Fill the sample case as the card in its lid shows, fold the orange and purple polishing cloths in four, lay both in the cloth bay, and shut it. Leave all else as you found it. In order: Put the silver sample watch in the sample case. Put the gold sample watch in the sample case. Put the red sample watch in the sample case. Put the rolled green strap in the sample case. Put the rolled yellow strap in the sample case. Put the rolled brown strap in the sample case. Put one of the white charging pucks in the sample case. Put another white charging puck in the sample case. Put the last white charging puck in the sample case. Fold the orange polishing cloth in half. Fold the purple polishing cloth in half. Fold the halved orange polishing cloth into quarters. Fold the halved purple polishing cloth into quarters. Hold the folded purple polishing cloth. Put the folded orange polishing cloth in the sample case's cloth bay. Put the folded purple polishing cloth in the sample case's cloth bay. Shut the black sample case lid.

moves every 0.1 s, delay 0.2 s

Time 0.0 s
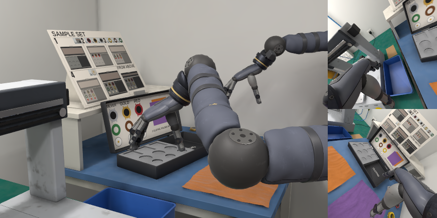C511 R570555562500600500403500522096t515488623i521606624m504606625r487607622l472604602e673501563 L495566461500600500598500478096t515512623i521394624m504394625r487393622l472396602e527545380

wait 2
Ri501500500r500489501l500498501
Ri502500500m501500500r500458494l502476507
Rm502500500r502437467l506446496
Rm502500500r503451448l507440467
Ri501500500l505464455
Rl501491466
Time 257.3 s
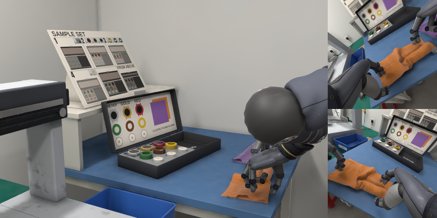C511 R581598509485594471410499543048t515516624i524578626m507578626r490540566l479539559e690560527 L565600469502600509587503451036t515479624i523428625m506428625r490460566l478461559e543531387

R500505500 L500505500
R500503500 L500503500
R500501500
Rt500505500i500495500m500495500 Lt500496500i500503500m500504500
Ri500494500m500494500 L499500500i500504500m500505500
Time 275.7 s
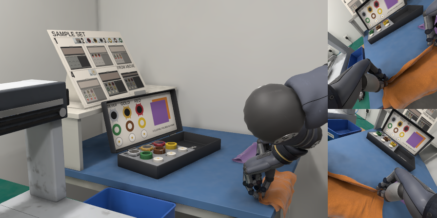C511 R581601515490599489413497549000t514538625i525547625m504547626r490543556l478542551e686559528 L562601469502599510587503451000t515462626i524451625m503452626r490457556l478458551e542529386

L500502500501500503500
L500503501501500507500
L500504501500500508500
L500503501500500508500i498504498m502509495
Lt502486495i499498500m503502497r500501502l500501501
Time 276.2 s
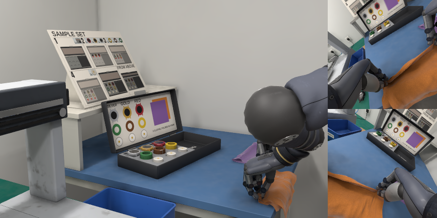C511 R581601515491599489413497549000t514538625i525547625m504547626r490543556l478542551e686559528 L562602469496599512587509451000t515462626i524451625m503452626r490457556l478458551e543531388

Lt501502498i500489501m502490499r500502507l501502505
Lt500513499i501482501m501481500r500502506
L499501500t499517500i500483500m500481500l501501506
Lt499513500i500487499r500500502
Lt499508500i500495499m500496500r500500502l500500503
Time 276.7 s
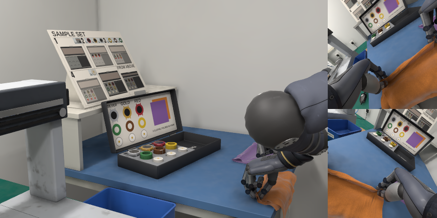C511 R581601515491599489413497549000t514538625i525547625m504547626r490543556l478542551e686559528 L561603469491599511586514451016t516468624i524438626m506437625r490459562l479461556e543532389

Lt499506500r500500502
Lr500500502
L499501500t500504501r500500502
L499501501
L498501501
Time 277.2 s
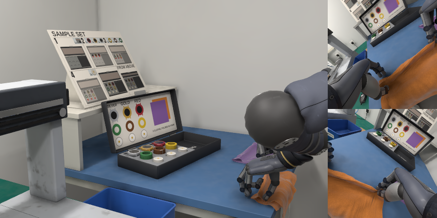C511 R581601515491599489413497549000t514538625i525547625m504547626r490543556l478542551e686559528 L561603470491599511586514451032t515476624i524430625m506430625r490460565l478461559e543532389

L497501501
L496501502
L495501502
L495501503t500499500
L494502503t500497500
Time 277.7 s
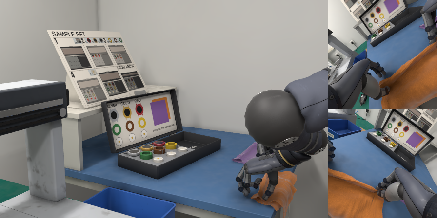C511 R581601515490599489413497549000t514538625i525547625m504547626r490543556l478542551e686559528 L560603470491599511586513451036t515480625i524430625m506430625r490460566l478461559e543531389

L494502503
L493502503t500496500
L492501504t500496500
L492501504t500496500
L493501503t500496500
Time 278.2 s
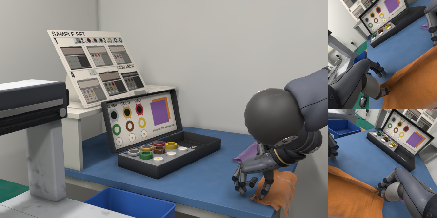C511 R581601515490599489413497549000t514538625i525547625m504547626r490543556l478542551e686559528 L557603472491599511586513451034t515479625i524430625m506430625r490460566l478461559e543531389

L493501503e499497503
L493501503
L493501504t499498499
L495501503
L496501502
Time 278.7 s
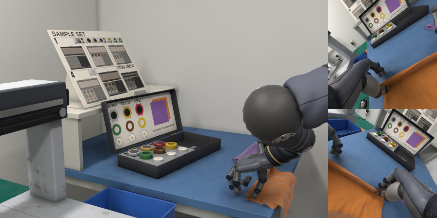C511 R581601515490599489413497549000t514538625i525547625m504547626r490543556l478542551e686559528 L554603473491599511586513451031t515475625i524430625m506430625r490460566l478461559e542529390

L497501501
L497501501
Lt500501500
hold
hold
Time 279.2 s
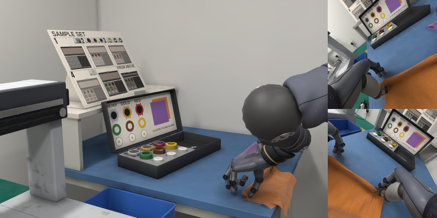C511 R581601515490599489413497549000t514538625i525547625m504547626r490543556l478542551e686559528 L552603474491599511586514451031t515475624i524430625m506430625r490460566l478461559e542529390

hold
R500500500501501501500t502518493i497494497m501492495r500500501l500500501 L500497500
R499500500501501502500t502512496i498499499m502497497r500498503 L500494500501500499500
R498500501501500502500t501497499i500511501m502510500r500499505l501498504 L499490500502500498500
R497500502501500502500t501502499i501511502m501507500r500499505l501497507 L499488499502500498500t500501500
R496500502501500502500t501492499i500515499m501515500r500499504 L500487499502500498500
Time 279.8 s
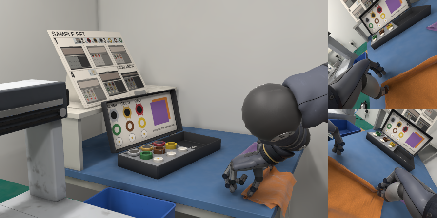C511 R581601515489599490413495550000t514537625i524547625m505549625r490542558l478542552e686559527 L552601474492599512586513451031t515476624i524430625m506430625r490460566l478461559e542528388

R495499502501500502500t500486500i500518500m501517500r500500502 L500488499502500497500t500502500i500498500m500499500
R495498502501500502500i499512500m501513500r500500502l500500502 L500488499501500497500
R495497502501500502500r500500502 L501489498501501497500t500502500m500498500e497490494
R496496502501500503500r500500502 L501490498501501497500
R497494502502500503500t500498500i500501500m500501500 L501492499501500498500
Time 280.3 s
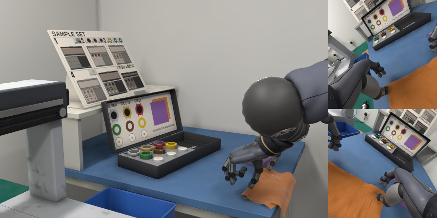C511 R578600516485599492413491549029t515525624i524570626m507570625r490541564l479539559e685560527 L552595474497599515587510451034t515478624i524428625m506429625r490460566l478461559e541524385

R499490502502500504500r500499501 L501495500501500499500
R501486501503500505500t500498500i500502500m500502500r500499501
R503485500504500506500i500502500
R505485499504500507500t500498500i500503500m500502500 L500500500
R506489498505500508500t500498500i500502500
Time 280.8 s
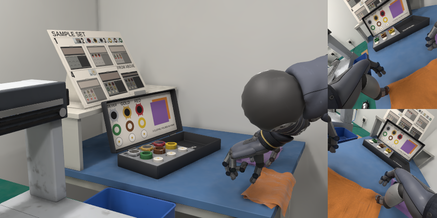C511 R577595517478597496414482549034t515522624i524571626m507572625r490540566l479539560e688560527 L553592474499599517587509451036t515479624i524428625m506427625r490460566l478461559e541523383

R507494496506500508500t500497500i500502500m500502500
R509497492506500508500
R511497489506500509500t500497500i500502500m500503500e519508492
R514497485507500510500e521509489
R515498482507500510500t500497500i500503500m500503500
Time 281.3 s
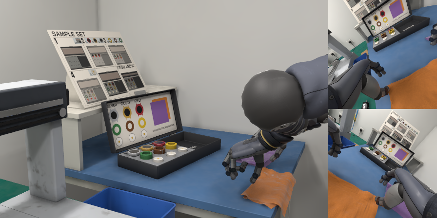C511 R580591515464593506418466546040t515519624i524574626m507574625r490540566l479539560e696563524 L553592474499599517587509451036t515479624i524428625m506427625r490460566l478461559e541523383

R516499480507500510500
R515500479507500510500t501497500i500503500m500502500
R514502478508501509500
R513505477508501509500t500497500i500503500m500503500
R512508473508502509500e517514471
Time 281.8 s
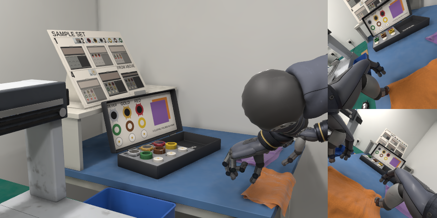C511 R588589506448584518426446540048t515515624i524578626m507578625r490540566l479539560e708570514 L553592473499599517587509451036t515479624i524428625m506427625r490460566l478461559e541523383

R512512471508502509500t500497500i500503500m500503500e515513469
R510515471508502509500e512512468
R508517473507501509500t500498500i500502500m500502500e509510471
R505517476506501508500e504508476
R503517480506501507500e499506482
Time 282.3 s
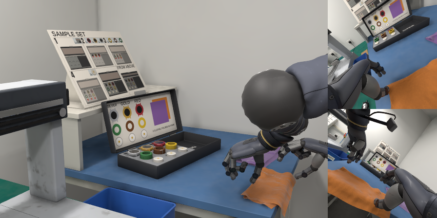C511 R593595492436571531438429533055t515512624i524582626m507582625r490540566l479539560e715577498 L553592473499599517587509451036t515479624i524428625m506427625r490460566l478461559e541523383

R501518484505501506500
R500520486503500505500
R500520489502500505500
R499518491502500504500
R499511495
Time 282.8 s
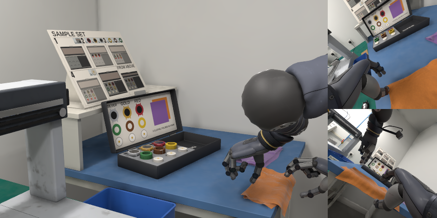C511 R594604482429560537447420528057t515511624i524583626m507583625r490540566l479539560e713580491 L553592473499599517587509451036t515479624i524428625m506427625r490460566l478461559e541523383

hold
hold
hold
hold
R494501504 L502500503499500500500
R488502507 L504500506i500499500
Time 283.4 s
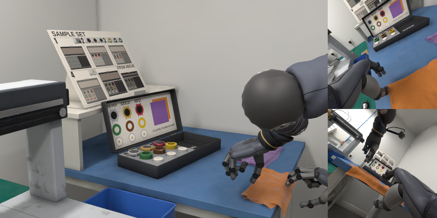C511 R594608481428558538449418527057t515511624i524583626m507583625r490540566l479539560e712580490 L553592474499599517587509451036t515479624i524428625m506427625r490460566l478461559e541523383

R485502508 L505500509498500500500
R485502508 L505500509t500501500m500499500
R487501507 L506499510498500500500
R489500506 L507499511497499501500
R492498504 L508499512497499501500
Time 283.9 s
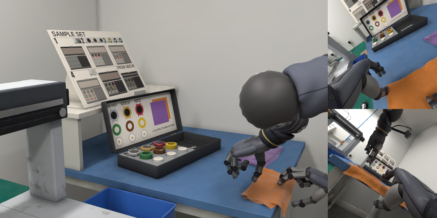C511 R587609484428558538449418527057t515511624i524583626m507583625r490540566l479539560e706581490 L555592477499599514587508451037t514479624i524427625m506427625r490460566l478461559e541524389

R495497502t500502500 L508500513497500500500t501501501i500499500
R499495501t500501500i500499500m500499500 L508500512498500500500
R501494499t500504500i500496500m500496500 L507500512498500501500t500501500
R503495498t500505500i500498500m499498500 L508500512497500501500e502500520
R504496498t500503500i500497500m500497500 L508500512497499500500e503499521
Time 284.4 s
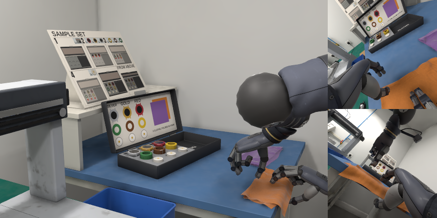C511 R584607486428558538449418527055t515512624i524582626m507582625r490540566l479539560e705581491 L559592483498600509587506451039t515480625i524426625m506427626r490460566l478461559e542526399

R505496498t500502500 L508502512498499500500
R505495498t500507499i500495499m500496499r500500498l500500498 L507503512498499500500
R504495498t500504500i500495500m500495500r499500500l501500500 L507504511498499500500
R503495498t500501500i500499500m500499500 L507504511498499500500
R503496499t500506500i500497500m500497500r500500499l500501500 L506505510498499500500
